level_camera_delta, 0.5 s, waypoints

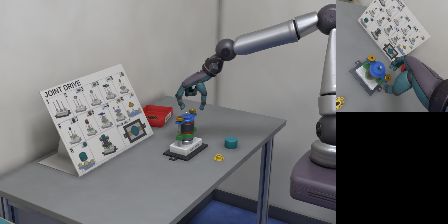R 87 590 1648, 0 100 1, -97 0 24, 53, tips 16 13 124, 24 81 125, 6 81 125, -10 40 66, -21 39 60. Base. Camera 749, 0 35 94, 100 0 0

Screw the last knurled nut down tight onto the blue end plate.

R503510502499458500499t500500500i500500500m500500500r500500499l500500500 B500500500
